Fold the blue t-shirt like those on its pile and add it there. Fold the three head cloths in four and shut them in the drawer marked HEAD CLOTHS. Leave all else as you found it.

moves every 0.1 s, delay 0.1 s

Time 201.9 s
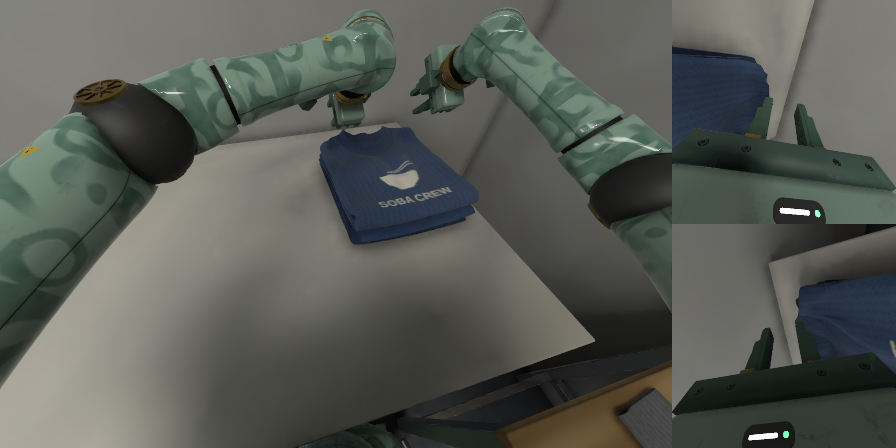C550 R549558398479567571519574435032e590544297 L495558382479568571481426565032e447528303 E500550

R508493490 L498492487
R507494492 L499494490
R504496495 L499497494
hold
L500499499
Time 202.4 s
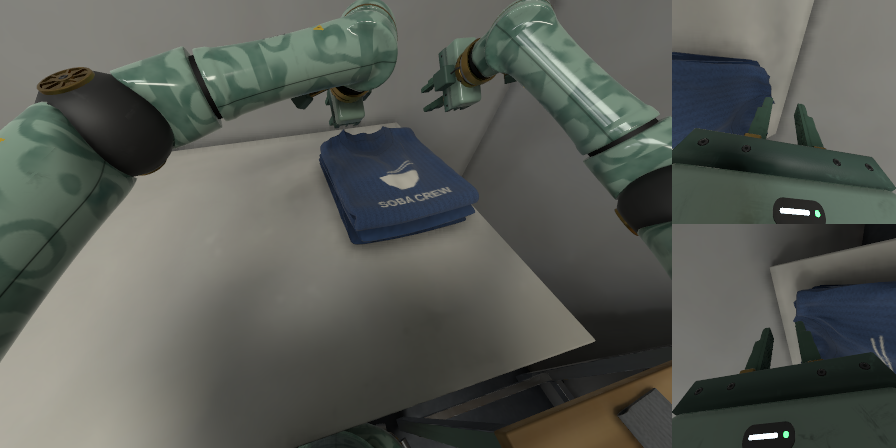C550 R552555394479567571519574436032e594545294 L495556377479567571481426564032e443527303 E500550

hold
hold
hold
R501499493499501500500 L493502493
R503499486 L485504485
R506499477498501499500 L477507477
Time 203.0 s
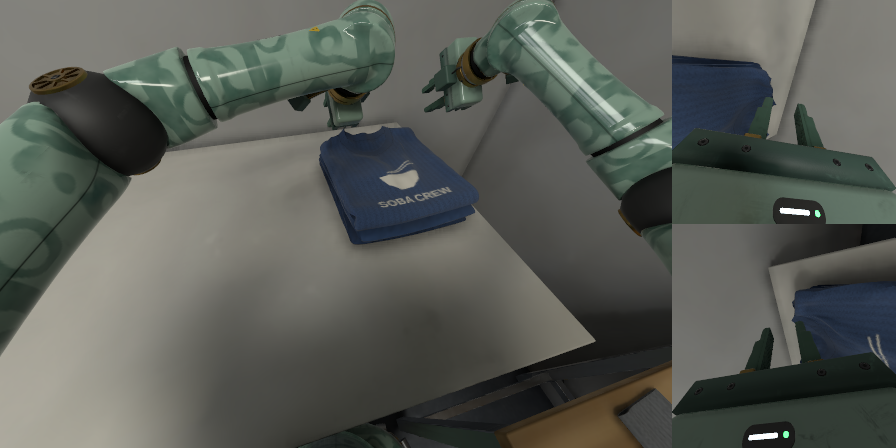C550 R553556391479567571519574435032e596545293 L492557374479567571481426564032e439527303 E500550

R508499472497501499500 L471509472500501500500
R509499470497501499500 L468511470
R508500469497500499500 L467512469500501501500e459497493
R509500469496500500500 L468512469
R509500469496501500500 L468511469
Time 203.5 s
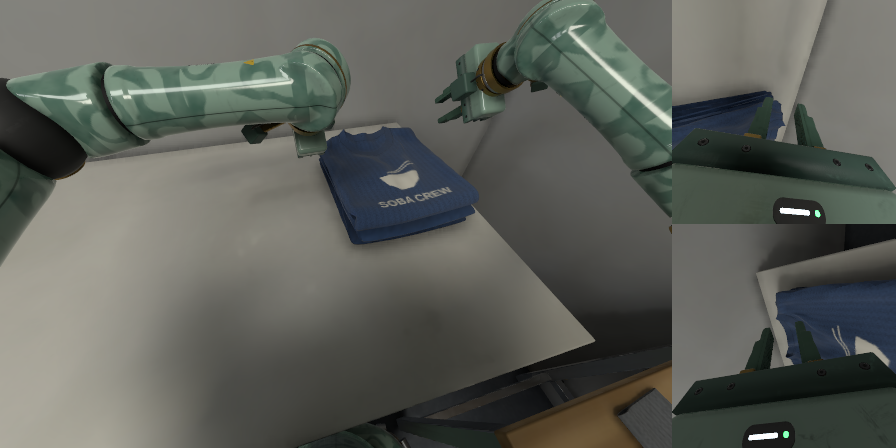C550 R557556376481571568519570432032e607545286 L476563358480566572483425564032e417527301 E500550

R508500469496501499500 L467512469499500500500
R508500469496501499500 L467511469
R509498469496501499500 L467511468499501500500
R509499470497501499500 L469511469
R507500475497500499500 L474510475
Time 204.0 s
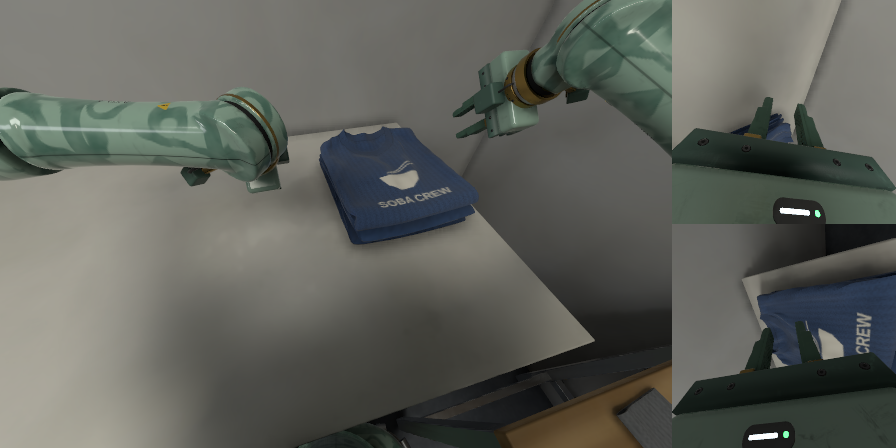C550 R562556360484575564518566427032e617543277 L459569342482567572483425564032e398529293 E500550

R505500482 L481507482
R503499491498500500500 L490504490
L497501496500500501500
hold
hold
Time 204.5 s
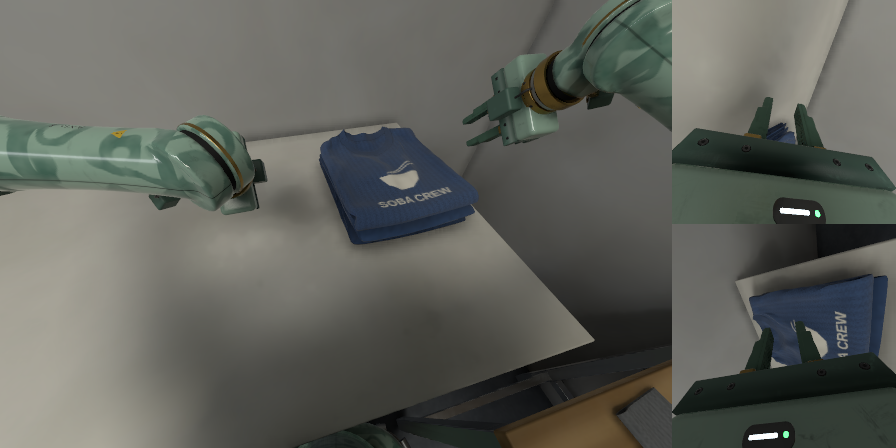C550 R563556355484577562519564426032e619542274 L454571337481567572484425565032e393529290 E500550

R503501491498501499500 L492499494497501499500
R507502482495503499500 L483498487493502499500
R511502472492504499500 L474497479489504499500
R514503464489505499500 L468497473487505498500
R515504461488505498500 L464497471485505498500
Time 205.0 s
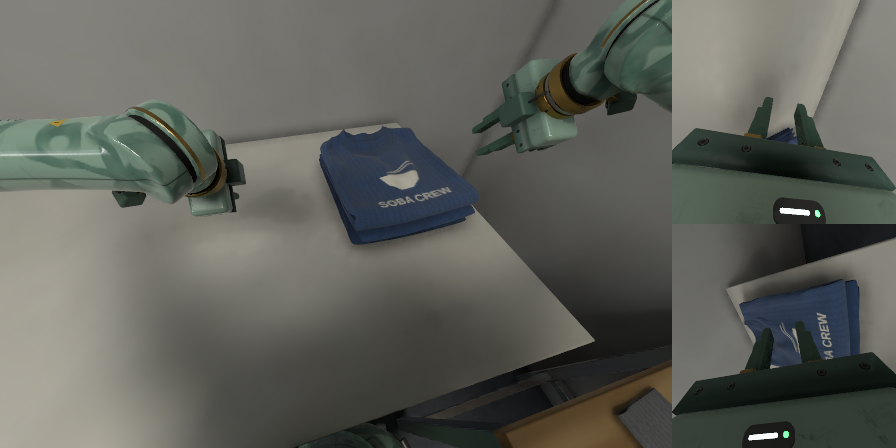C550 R567557344488583554515556418032e622540269 L444570329486576563486436575032e381529280 E500550

R515504460488505498500 L463497470485505498500
R516504460488505498500 L463497470485505498500
R516504460487506498500 L463496470484505498500
R516504460487506498500 L464495470484505498500
R516504460487505498500 L463496470485505498500
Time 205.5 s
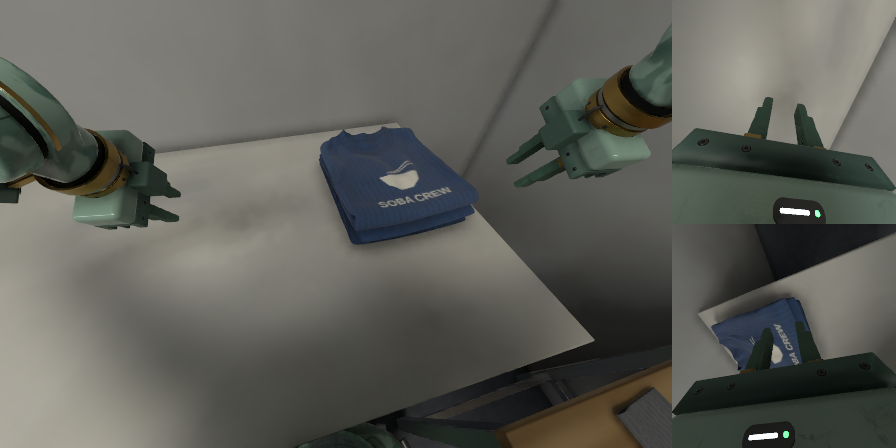C550 R575560323495593536508537407032e628535259 L425568314495591541492459591032e365530257 E500550

R516504460488505498500 L463496470485505499500
R515503461488505498500 L464495471485505499500
R512502468489505499500 L471496476487504499500
R509502477492504499500 L479497482490503499500
R505502487 L488498491
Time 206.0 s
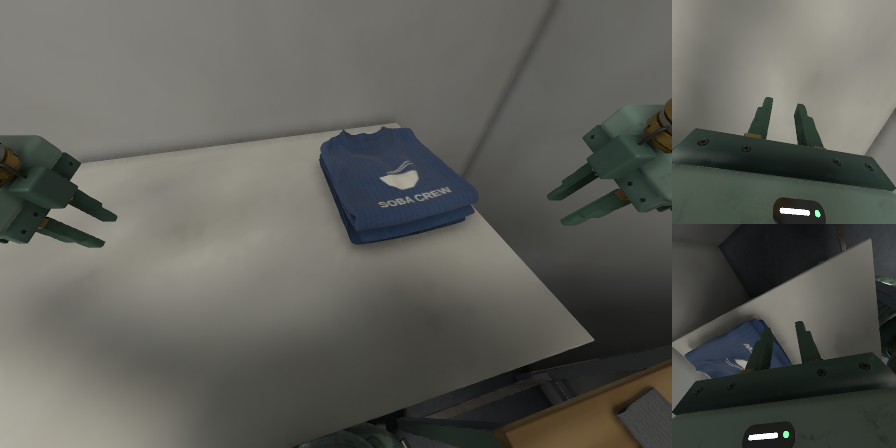C550 R582561306500598519500519402032e632533250 L409566300500598519499481598032e360533241 E500550

R502501495498500500500
L499500499
hold
hold
B500502500
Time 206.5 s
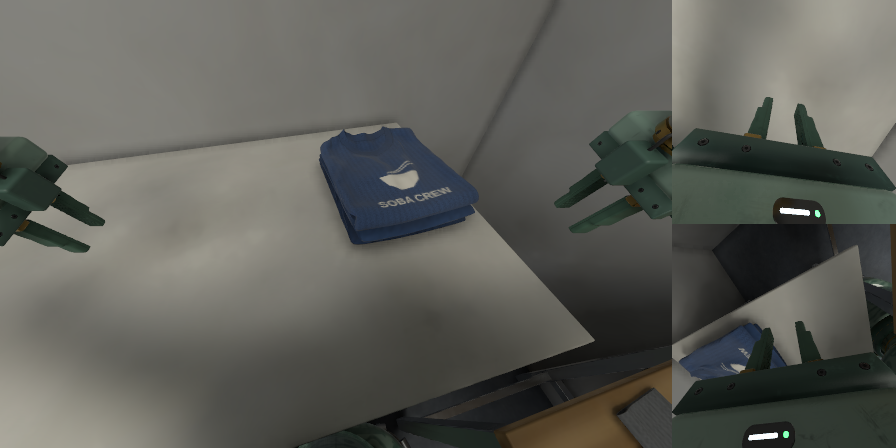C550 R583562305500598518500518402032e632533249 L407566300500598517499483598032e360533240 E500550

B499505501
B497509501
B496512502
B496516503
B495519503
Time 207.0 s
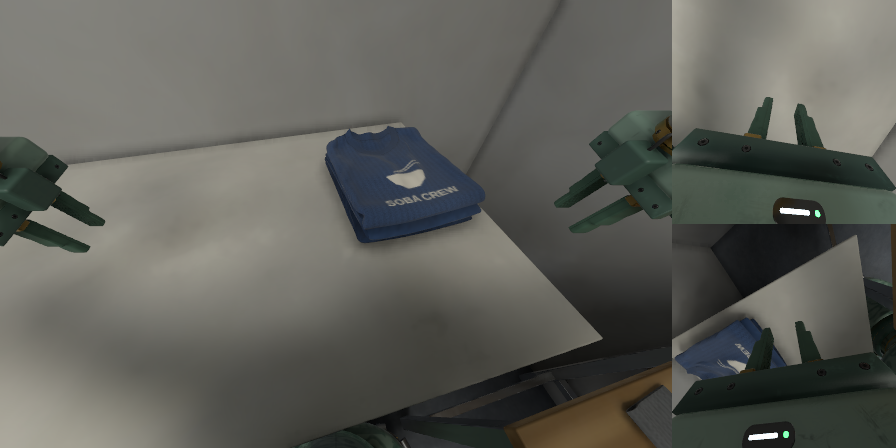C550 R582562305500598518500518402032e632533249 L407566300500598517499483598032e360533240 E500550

R499499500 B493523503
B492527504
B492530505
B491533506
B490536506
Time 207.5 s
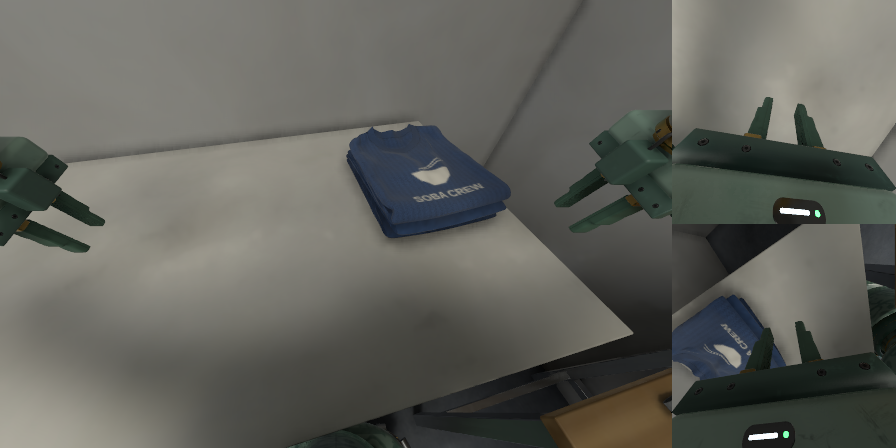C550 R582562305500598517500517402032e632533249 L407566300500598517499483598032e360533240 E500550

B489539506
B488541507
B487544507
B486547507
B486549508
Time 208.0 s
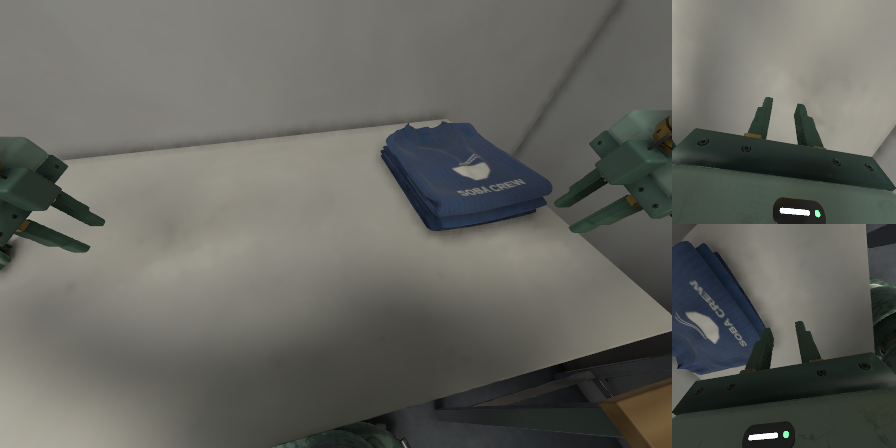C550 R582562305500598517500517402032e632533249 L407566300500598517499483598032e360533240 E500550

B485551508
B485553508
B484554509
B484556509
B484557509
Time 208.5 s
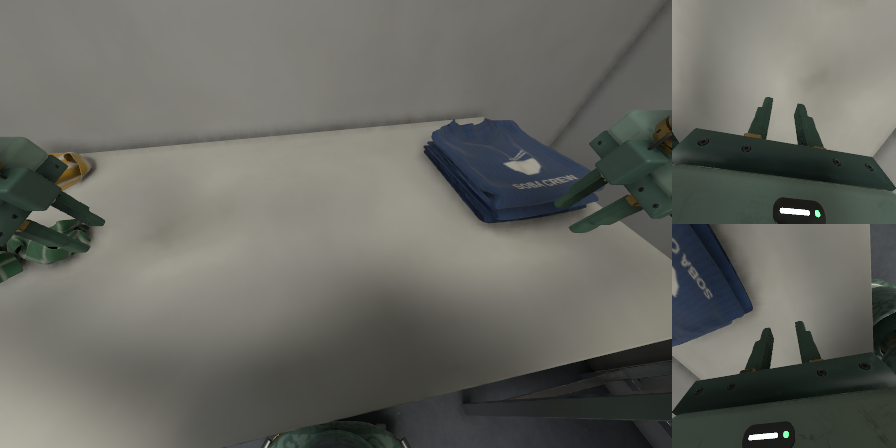C550 R582562305500598517500517402032e632533249 L407566300500598517499483598032e360533240 E500550

B483558509
B483559510
B483560510
B482560510
B482560509
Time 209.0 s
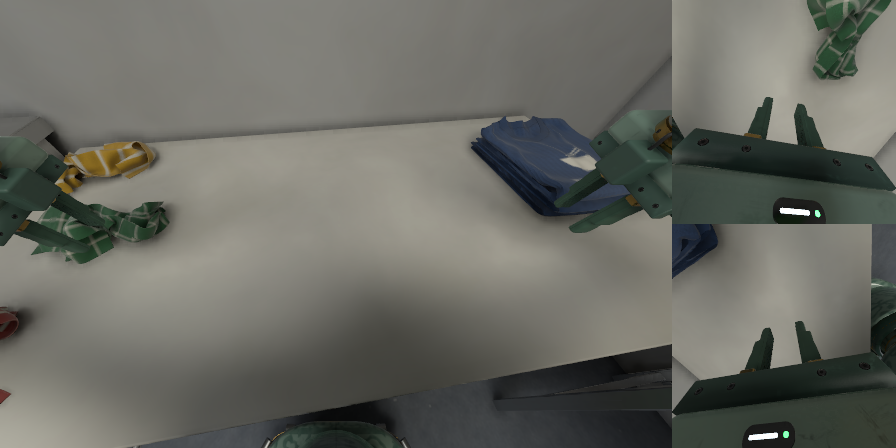C550 R583562305500598517500517402032e632533249 L407566300500598517499483598032e360533240 E500550

B483560509
B483559510
L500500500 B483559510
B483558509
B484557509
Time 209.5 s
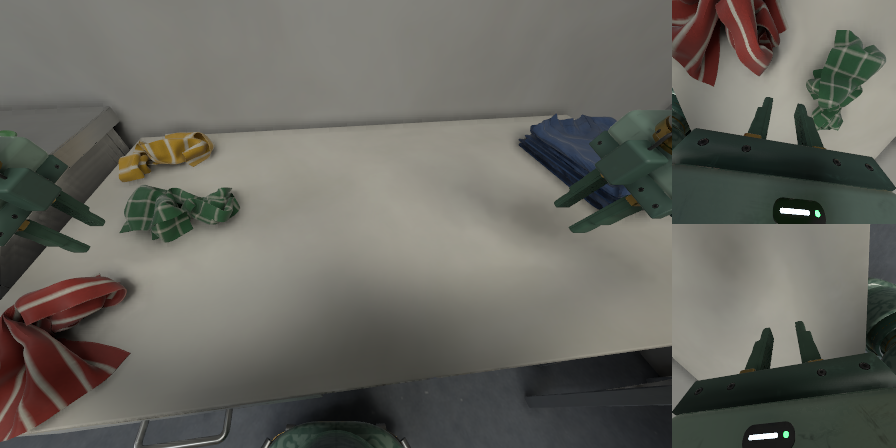C550 R583561305500598517500517402032e632533249 L407566300500598517499483598032e360533240 E500550

B484556509
B484554509
B485553509
B485551508
B486549507
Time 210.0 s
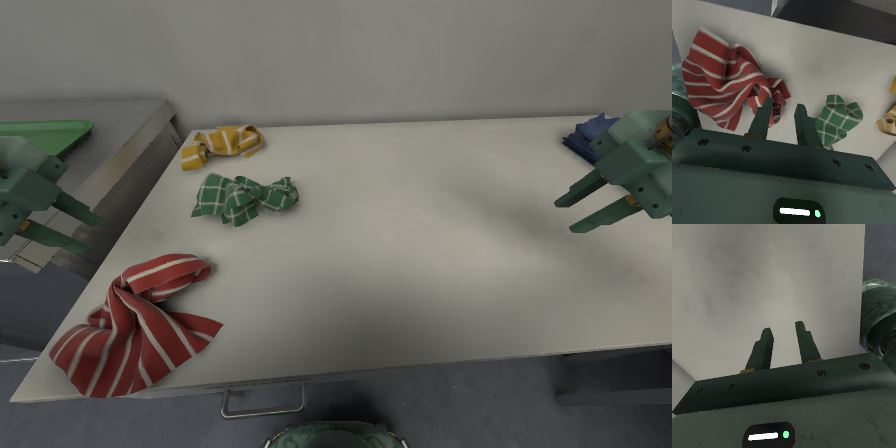C550 R583561305500598517500517402032e632533249 L407566300500598517499483598032e360533240 E500550

B487546507
B487544507
B488542507
B489539507
B490536506
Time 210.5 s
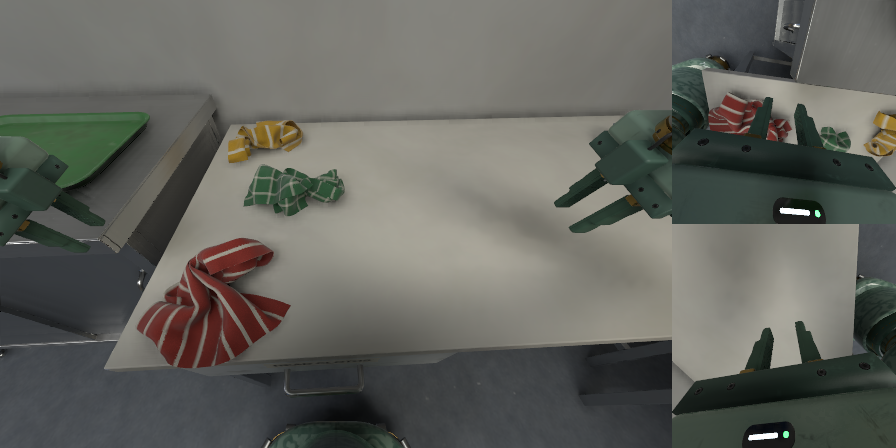C550 R583561305500598518500518402032e632533249 L408566300500598517499483598032e360533240 E500550

B491533505
B491529505
B492526504
B494523503
B495520503
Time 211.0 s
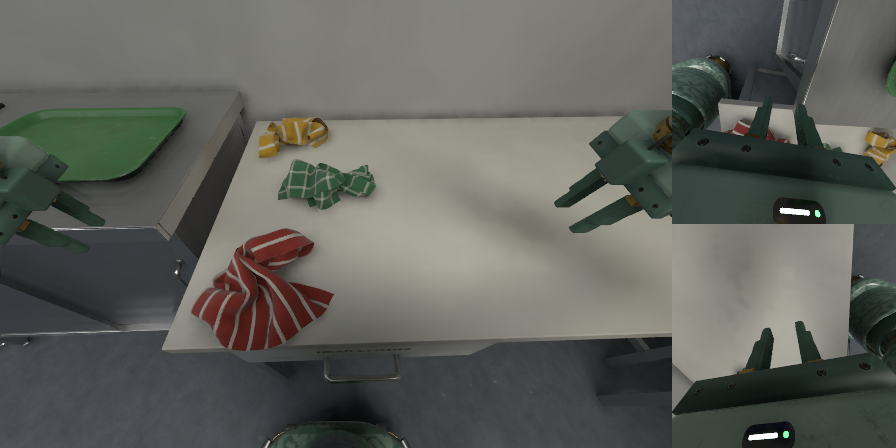C550 R583561305500598518500518402032e632533250 L407566300500598517499483598032e360533240 E500550

B495516503
B496512502
B498508501
B499505501
hold
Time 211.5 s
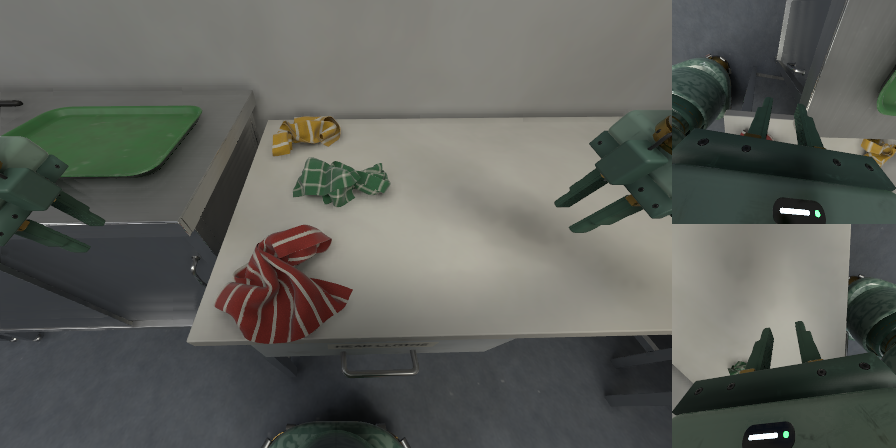C550 R582561305500598518500518402032e632533249 L407566300500598517499483598032e360533240 E500550

hold
hold
hold
hold
R492500497500497500508 L504500497500501500508
R483501495499493499500 L508500495499501500500
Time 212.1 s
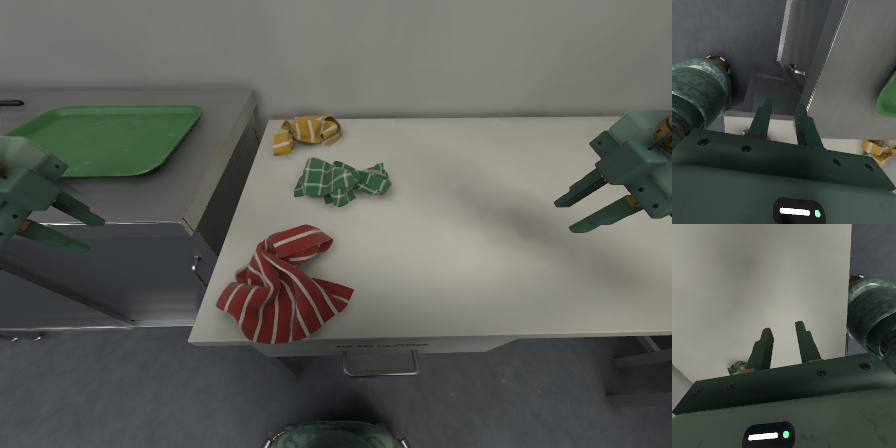C550 R582561305500598518501518402032e632533250 L408566299500598517500483598033e360533240 E500550

R473502494498488498500 L513500493498502500500
R466503493498485498500 L517501492498503501500
R462504492498484498500 L519502491498504501500
R462505491498484498500 L519503490498503500500
R462505491498484499500 L519504491497503500500
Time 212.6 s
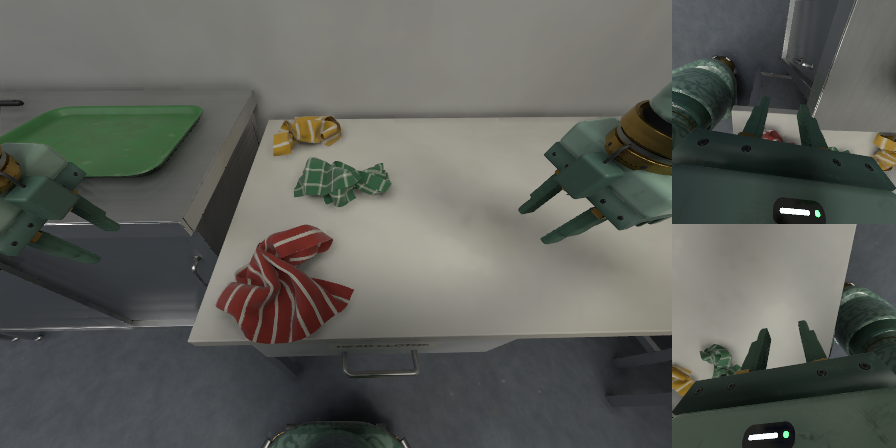C550 R566563301500599514525514404040e626531264 L416567296499599514505486599040e361532245 E500550

R462506492498484499500 L519505492497503500500
R463507493497484498500 L519505493498504500500
R463508493497484498500 L519505493498504500500
R462508492498484499500 L519505493498503500500
R462508492498483499500 L520505493498503500500
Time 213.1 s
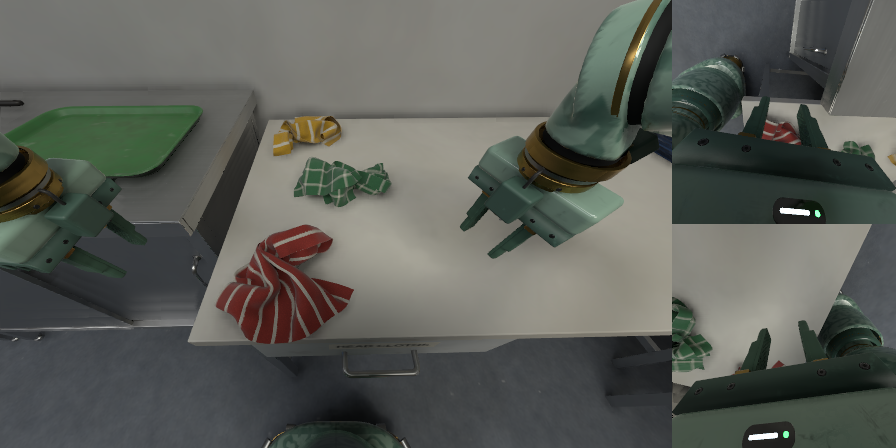C550 R545567298500600510553508415040e613530281 L426570292500600510511490599040e364530254 E500550

R463509493498483500500 L520506494498504500500
R462510494498484500500 L519508495497504500500
R462512494498484500500 L519509495497504500500
R462513494497484500500e463516523 L520510495498504499500
R463513494498484500500e462519520 L520512495498504499500
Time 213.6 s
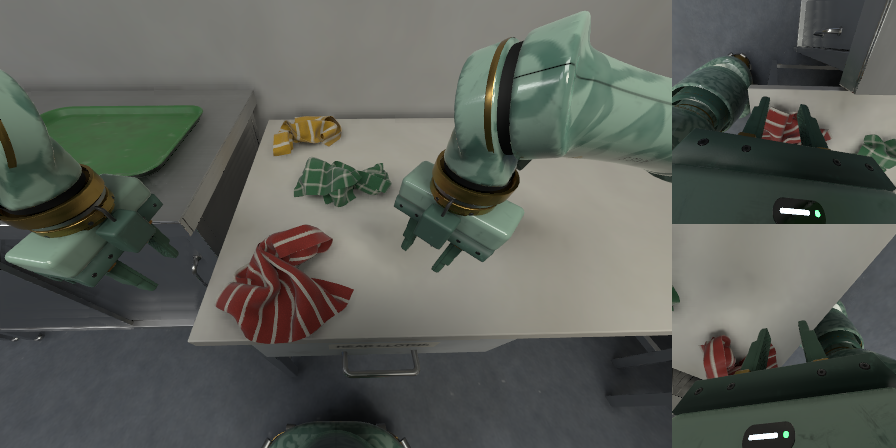C550 R525573294500600505576504435040e594534295 L436574289499600505518495598040e369529264 E500550

R463514494498484500500 L520513496497504500500
R462516495498484500500 L520513497498504500500
R464516496498484500500 L520513497498503500500
R471513497498487500500 L516511497498503499500
R479510497499491501500 L511508498499502499500
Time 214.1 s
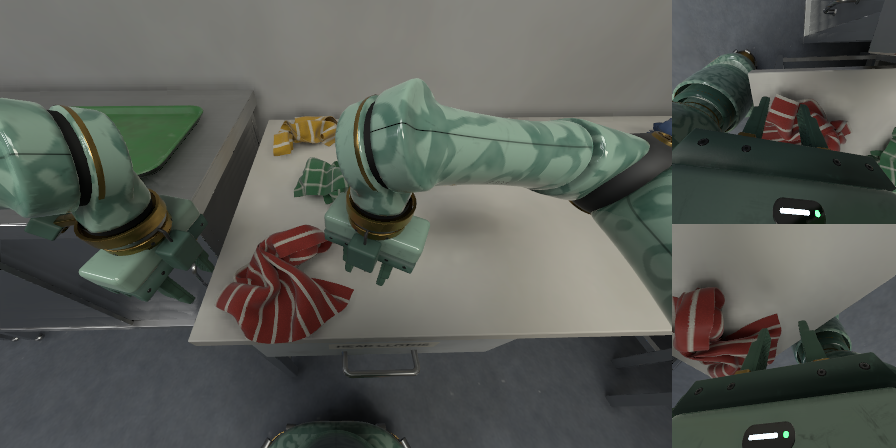C550 R506581292501600501592500460040e573543302 L447582287499600501524499597040e377531275 E500550

R489505498500495501500 L506504499
R496501499 L502501499500501500500
hold
L500499499500500500500
hold
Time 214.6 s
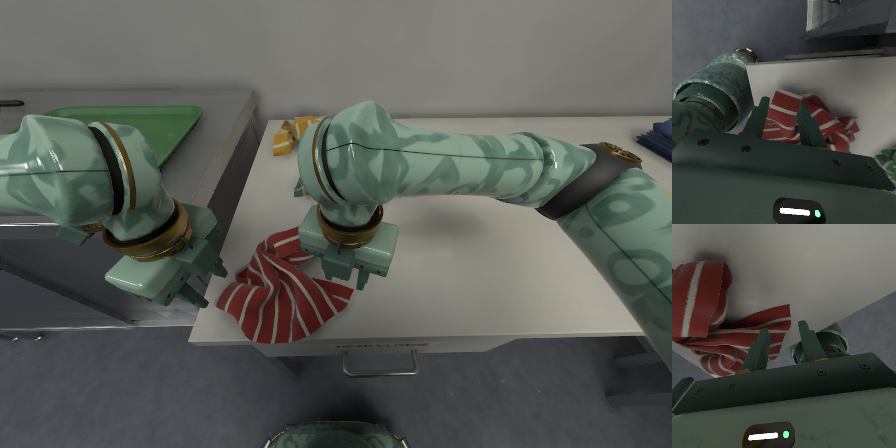C550 R501583291500600500594500466040e570545303 L449583287500600500526500597040e378532277 E500550

R501501500500500500496 L500500499500500500496
R501505500 L501505499500501500500
R501511500500501500500 L502512497500503500500
R500519500e502522498 L503519496501505500500
R500524500500501501500 L503524495501506500500
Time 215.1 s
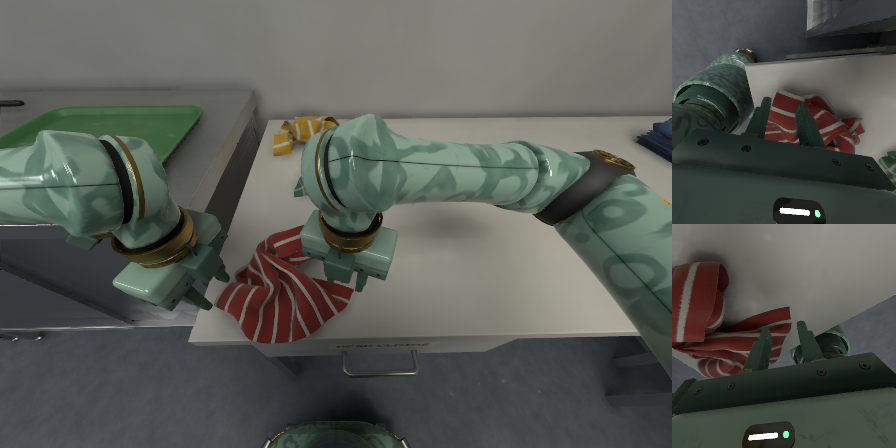C550 R501588292500600500594500465036e571549302 L450588286500600500530500595036e378535278 E500550

R501522500 L503522496500505500500
R501515500 L502515498500503499500
R500508500 L501507499500502499500
L500502499
hold
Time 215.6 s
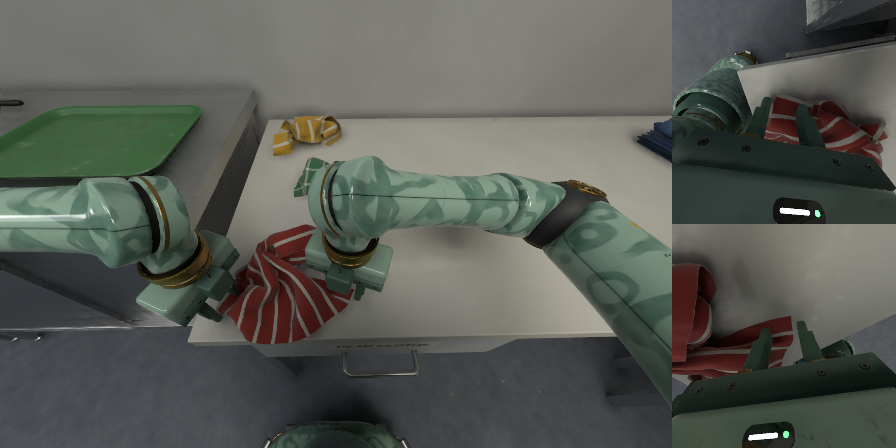C550 R502595292499600500594501465036e572556300 L450595285501600500535499594036e378541278 E500550

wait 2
R500500499 L500500500
R501504499 L500504500
R501508499 L500508500
R500508499 L500508499
R499506500 L501506499
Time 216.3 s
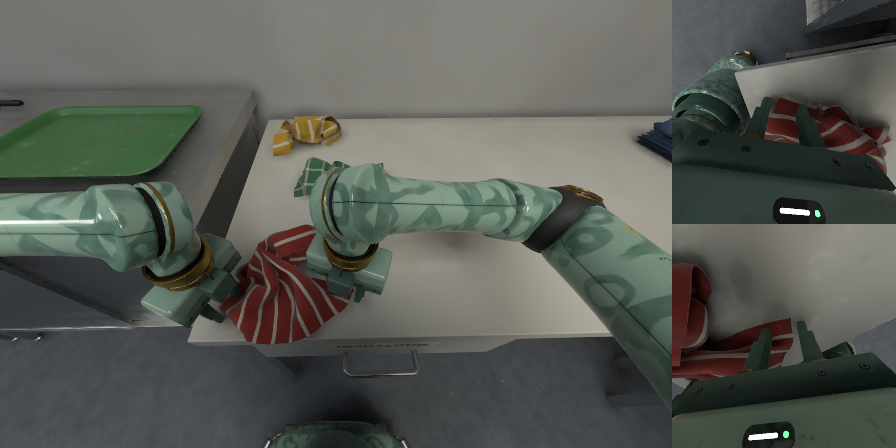C550 R502598292499600500594501465036e572559300 L450598285501600500535500594036e378543278 E500550

R500504500 L500504499
R500503499 L500503499
R500504499
R500503499 L500502499
hold
R500502499
hold
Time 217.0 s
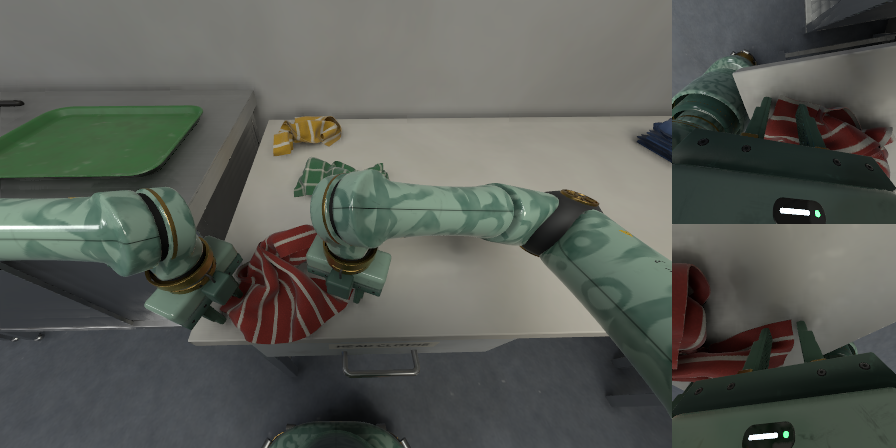C550 R501599292499600500594501465036e572560300 L451598285501600501535499594036e378543278 E500550

hold
R501502499500500500497 L500502499499500501497
hold
R500502500500500499497 L500501499499500500497
R500502500
R500502500499500499497 L500502499500500500497
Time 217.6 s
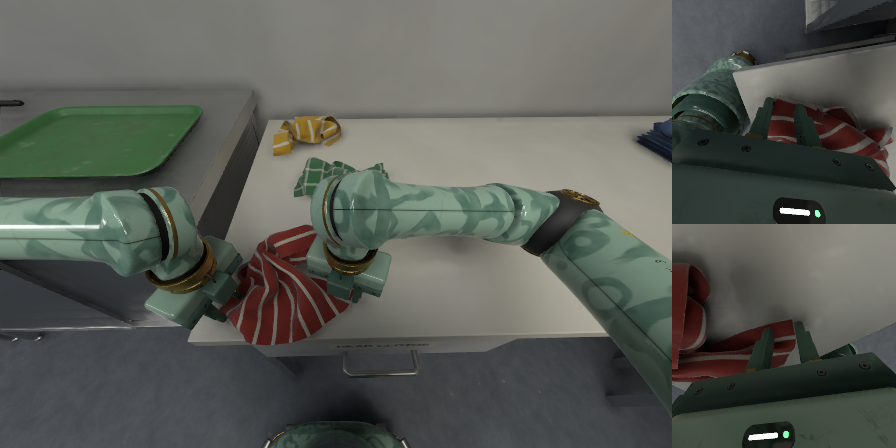C550 R502599292499600501594501465030e572559300 L451598285501600501535499594030e379543278 E500550

hold
R501502499500500500497 L500502499499500500497
hold
R501502499500500499497 L499502499499500500497
R500502500499500499500
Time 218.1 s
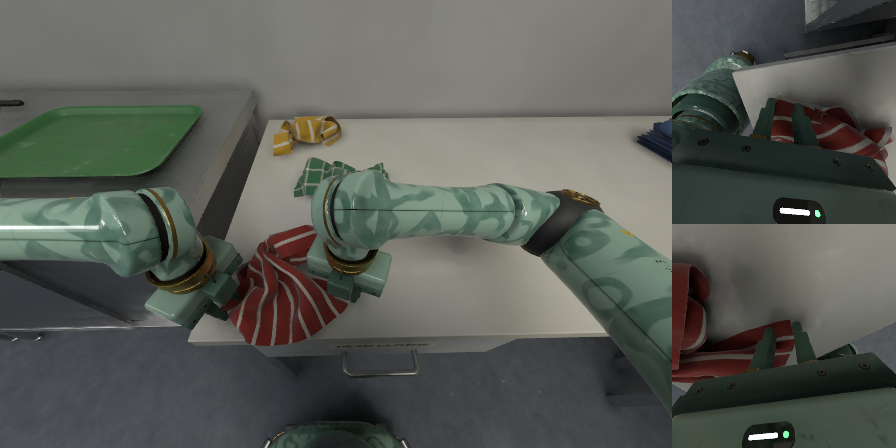C550 R502599292499600501594502465022e572559300 L451598285501600502535498594022e378543278 E500550

R500503500499500499497 L500502499499500501497
L500502499
R501502499500500500497 L500502499499500500497
hold
R501502500500500499497 L500502499499500500497
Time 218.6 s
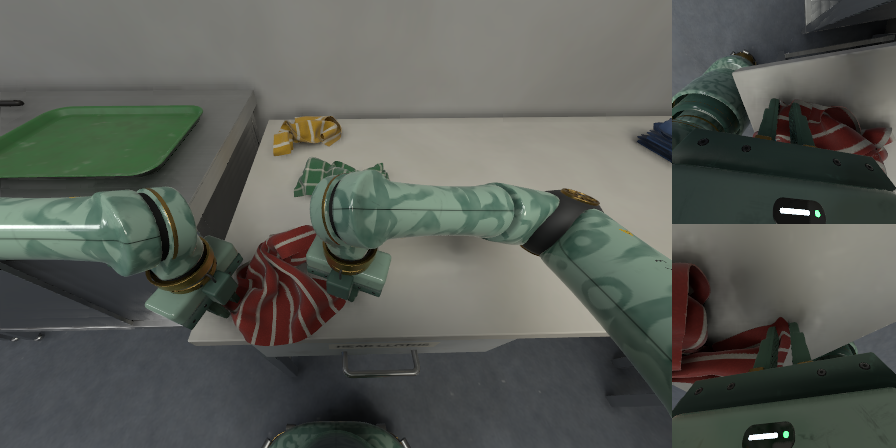C550 R501599292498600501593502465017e572559300 L451598285501600501535498594017e379543278 E500550

hold
R500503500499500500497 L499502499499500500497
hold
R501502499500500499497 L500502499500500501497
R501502500500500499500
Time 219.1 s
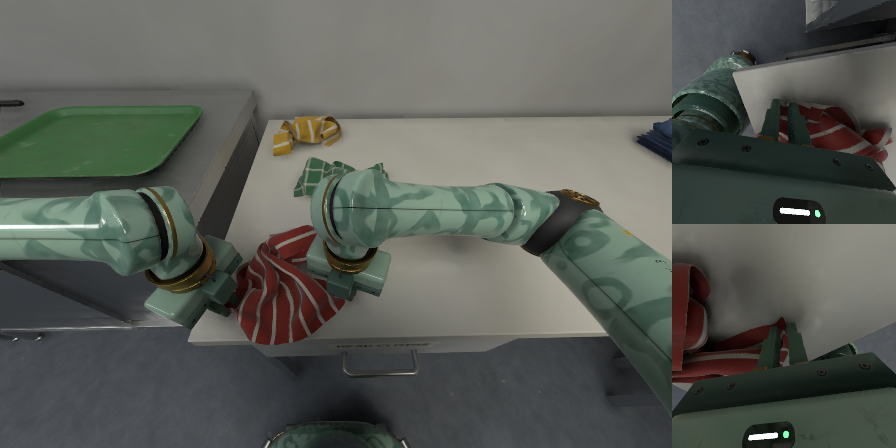C550 R501599292499600501593501464008e572559300 L451598285501600501535498594011e379543278 E500550

R501502500500500500497
L500502499499500500500
R500503499
hold
R501502499
hold
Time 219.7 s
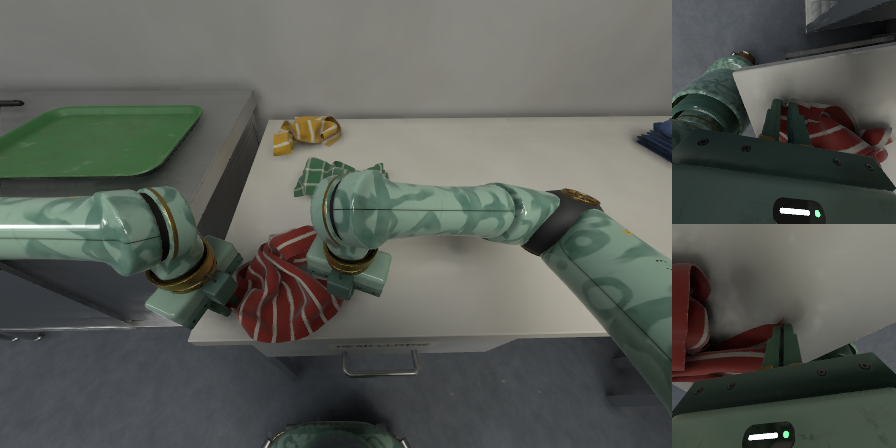C550 R502599292498600501593502464002e572559300 L451598285500600501535499594011e379543278 E500550

hold
hold
L500501499499500500495
L500501499499500500495
hold
L500503499
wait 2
R501496499499502499500 L500497499500499500500
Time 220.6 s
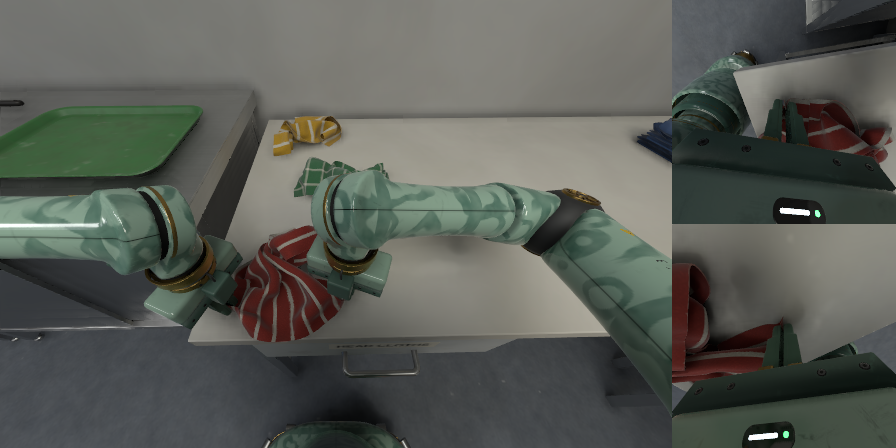C550 R502599292498600501593502464002e572559300 L451598285501600501535499594007e379543278 E500550

R502490498499505499500 L500491499500498500500
R504481497499507499500 L501483499499497501500
R505475497499509499500 L501475499499496501500
R505472497500510499500 L502472499500495500500
R504473496500510499500 L501474499500495500500
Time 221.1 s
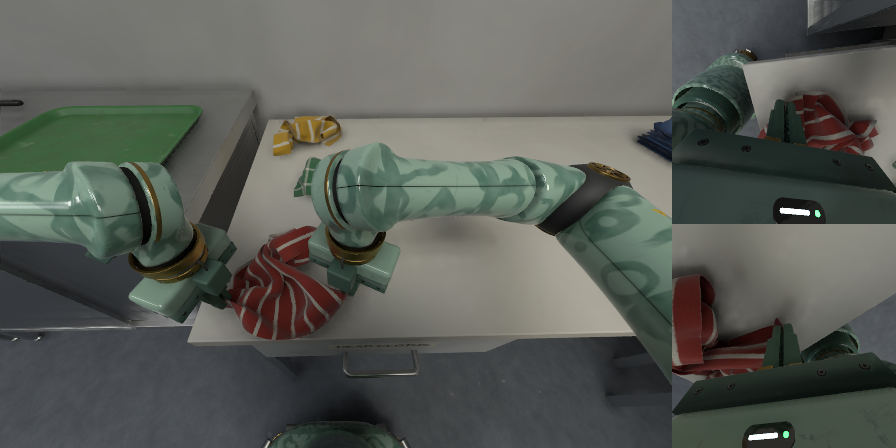C550 R503588291500600500588500452002e573547302 L451588285500600501529499596003e379535279 E500550

R504478497499508499500e502479501 L501479499499496500500
R503484498499506500500 L501485500499497500500
R502491499 L501492500
hold
hold
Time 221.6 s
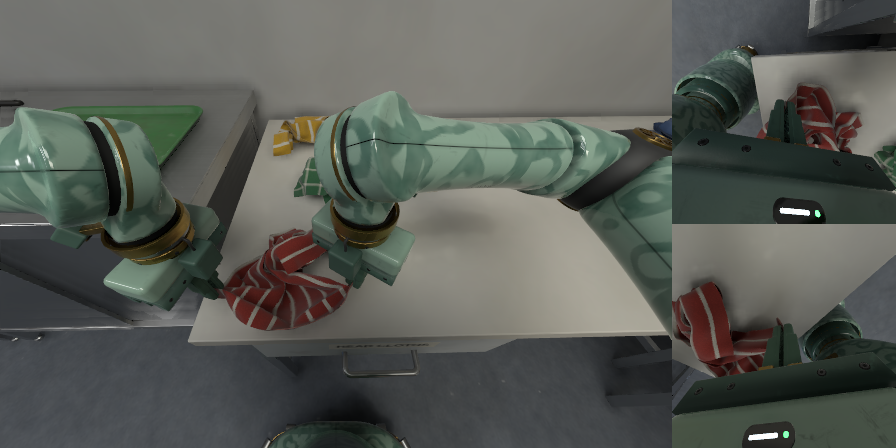C550 R505581290500600499583499444002e574540302 L451582285500600500524500597003e380530279 E500550

hold
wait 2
R500496499501503500500 L500496500501499500500
R501492499501506500500 L500491501502498500500
R503486499502509500500 L500485502502497500500
R504481499503511501500 L500481502503497500500
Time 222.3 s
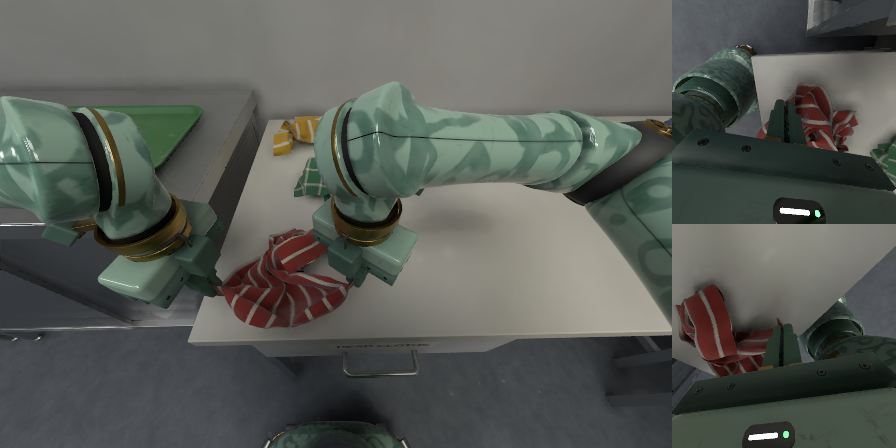C550 R505578290500600501578500438002e575536302 L451578285500600502522498598003e380527278 E500550

R505479499503512501500 L501479503503497500500
R506478500503513501500 L502478503503496500500
R507477501503513501500 L502477504503496500500
R507476501503513501500 L502475504503496500500
R508475502503513500500e508477493 L503474504503496500500
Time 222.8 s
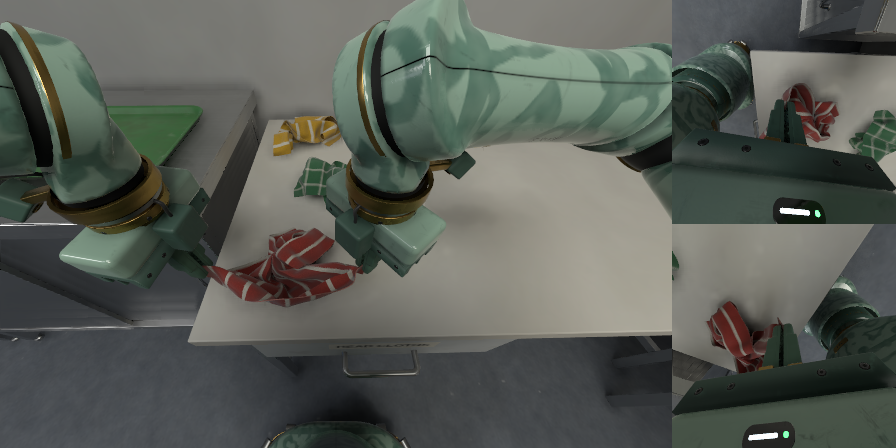C550 R508566290499600507562506421002e579522299 L452566288500600507515493599003e381518276 E500550

R508474503503513500500e508477492 L504474505503496500500
R509474503502512501500 L504474505503497500500
R509473503503512501500 L504473505503497500500
R509473503503513501500 L504472505503496500500
R510472504503513501500 L504472505503496500500
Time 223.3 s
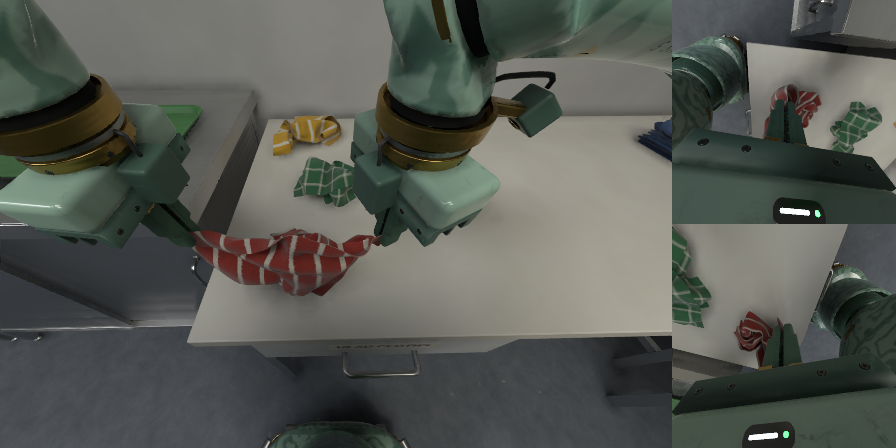C550 R513552291499599512541512410002e584508293 L454551290500599513509487599003e384508275 E500550

R511471506505512501500 L504471506505497500500
R512469507507511502500 L506470507507497500500
R513468507507510503500 L507468507508497499500
R514467508507510503500 L508467508508498499500
R515466509507510502500 L509466509507498500500
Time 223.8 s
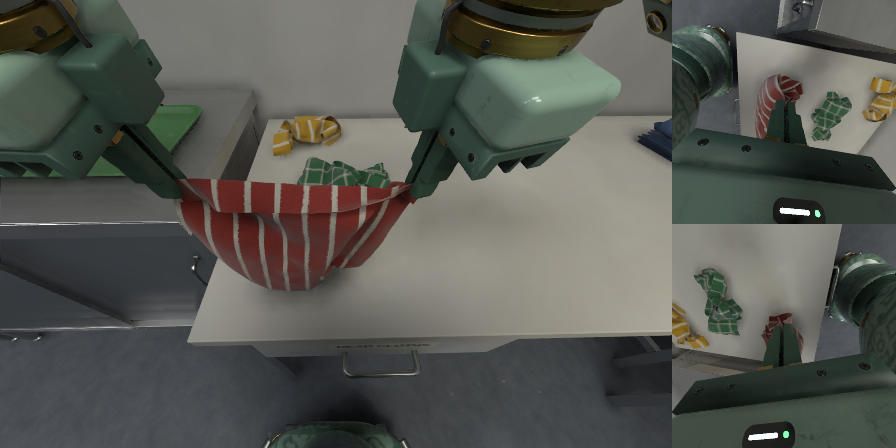C550 R520535295498597523521523405002e591497283 L457535294500597524503476597003e388498272 E500550

R516466509507510502500 L510466509507497500500
R517466509507510503500e511488483 L511466509507497499500
R516467510507509502500 L510468509507498499500
R513473508506507502500 L508474507506498500500
R509481506504505501500 L505481505505499500500e508493500
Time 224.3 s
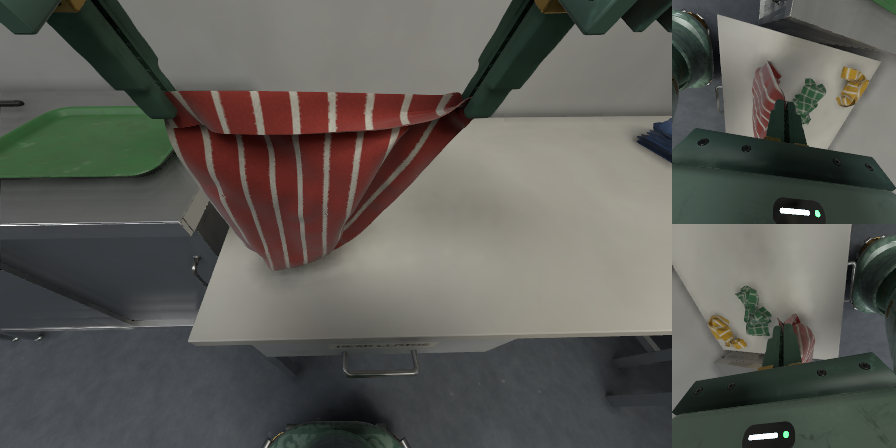C550 R528518301499594535504535406002e596490274 L463519299499593535499464593003e395488269 E500550

R506490503502503500500 L503489503
hold
hold
L499500499
hold
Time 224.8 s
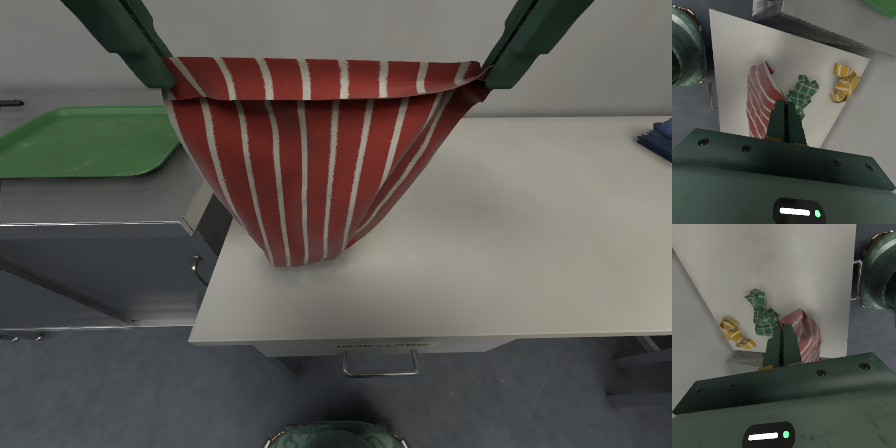C550 R529516302500593537501537407002e597489273 L463516300499593538498462593003e396488270 E500550

hold
B500499500
B499495500
B497489500
B496484500
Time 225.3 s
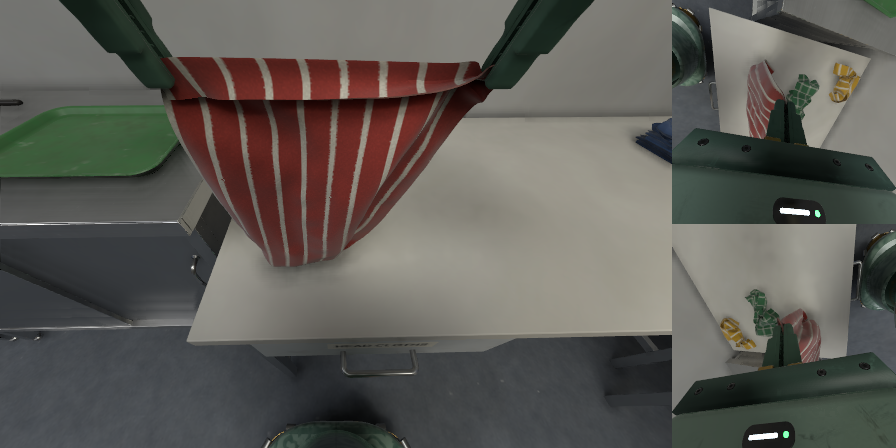C550 R529516301500593537502537407002e597489272 L463516300499593538498462593003e397488270 E500550

B495479501
B494474501
B493469501
B492465500
B490461500
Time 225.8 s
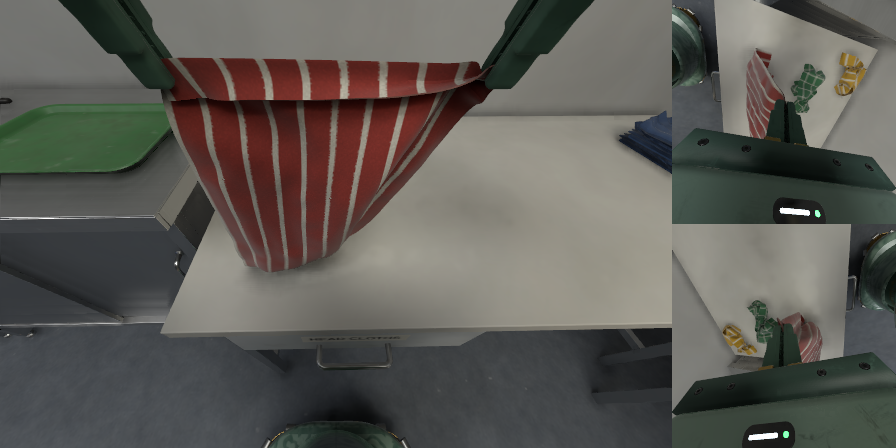C550 R529516302500593537501537407002e597489273 L463516300499593538498462593003e396488270 E500550

B489457501
B489453501
B489450501
B488447501
B487445501
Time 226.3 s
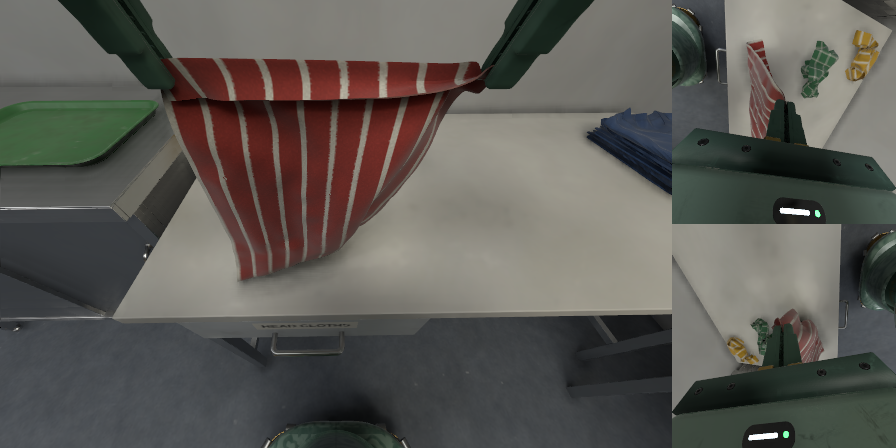C550 R529516301500593537502537407002e597489273 L463516300499593538498462593003e396488270 E500550

B486443501
B486442501
B486441501
B486440501
B486440502
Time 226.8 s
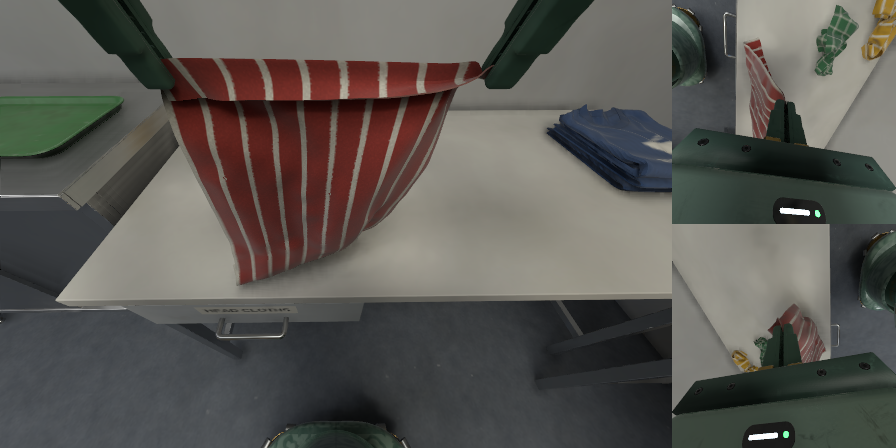C550 R529516302500593537502537407002e597489273 L463516300499593538498462593003e396488270 E500550

B486440502
B486441501
B486443501
B487445501
B488447501
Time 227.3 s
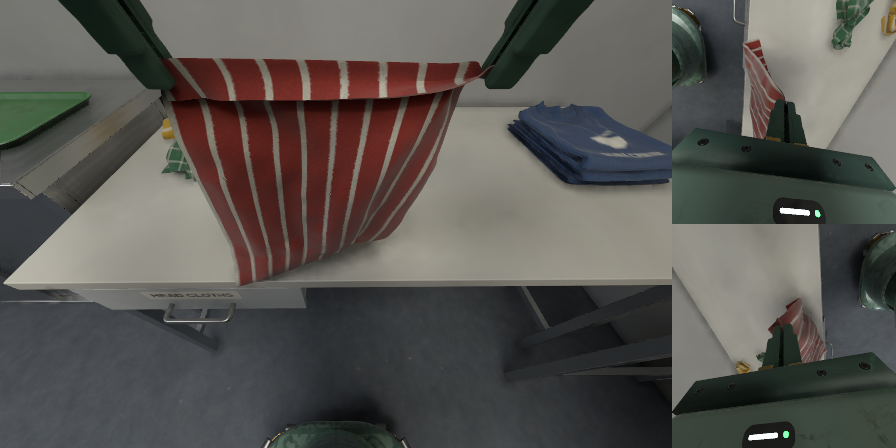C550 R529516302500593537501537407002e597489273 L463516300499593538499462593003e396488270 E500550

B488450501
B489453501
B490457501
B490460500
B491464500
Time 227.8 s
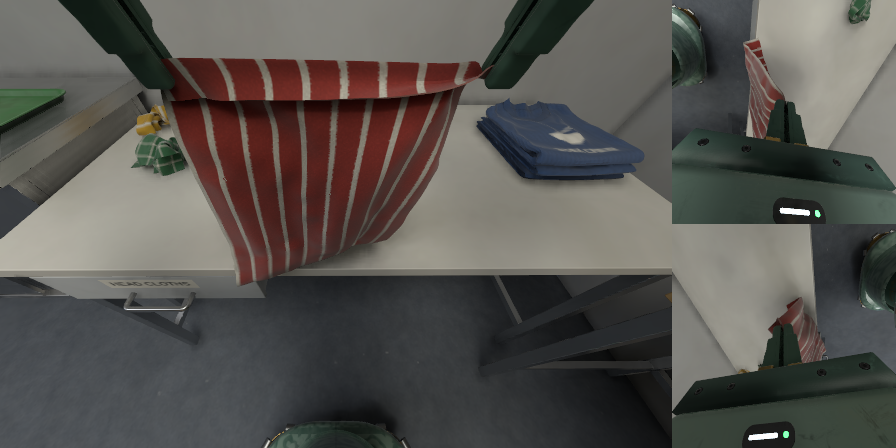C550 R529516301500593537502537407002e597489273 L463516300499593538498462593003e396488270 E500550

B493469501
B494474501
B495478500
B496483500
B497489500
